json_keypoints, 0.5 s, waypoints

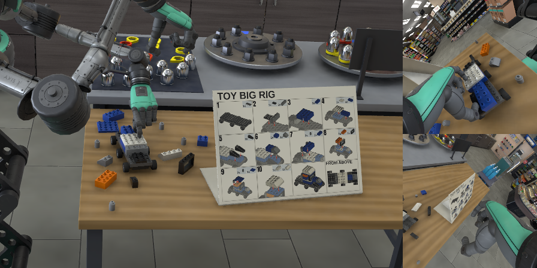R 497 -132 417, 0 0 -100, 96 29 0, 36, tips 15 12 112, 15 82 114, 6 43 74, -10 40 66, -21 39 59. L 443 170 55, 3 -15 -99, -8 98 -16, 41, tips 17 -11 114, 14 -92 116, 6 -43 74, -10 -40 66, -21 -39 59. Base. Camera 344 -1588 969, 14 88 -46, 99 -12 8
{"right": {"points": [496.8, -132.4, 537.0, 470.2, -140.0, 416.9, 524.0, -123.6, 417.1], "thumb": [15.5, 11.5, 112.2], "index": [15.2, 81.9, 113.5], "middle": [6.0, 43.5, 74.3], "ring": [-9.7, 40.2, 65.9], "little": [-21.2, 39.0, 59.3]}, "left": {"points": [439.4, 188.3, 174.0, 440.2, 200.0, 50.7, 445.1, 139.6, 60.2], "thumb": [16.7, -11.4, 114.0], "index": [14.0, -92.1, 115.6], "middle": [5.7, -43.3, 74.4], "ring": [-9.5, -40.4, 66.3], "little": [-20.9, -39.5, 59.3]}, "base": [0.0, 0.0, 0.000]}

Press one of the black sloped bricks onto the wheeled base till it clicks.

{"right": {"points": [499.9, -131.1, 536.4, 472.8, -138.9, 416.3, 527.1, -122.4, 416.4], "thumb": [15.4, 11.5, 112.2], "index": [15.3, 82.5, 113.2], "middle": [6.1, 43.5, 74.4], "ring": [-9.8, 40.6, 65.7], "little": [-20.8, 38.6, 58.8]}, "left": {"points": [436.5, 189.4, 157.0, 435.9, 195.1, 34.9, 442.3, 149.2, 41.7], "thumb": [16.1, -6.9, 117.0], "index": [16.2, -73.8, 116.6], "middle": [5.7, -43.4, 74.5], "ring": [-9.6, -40.5, 65.9], "little": [-20.7, -39.5, 59.3]}, "base": [0.1, 0.1, 0.000]}
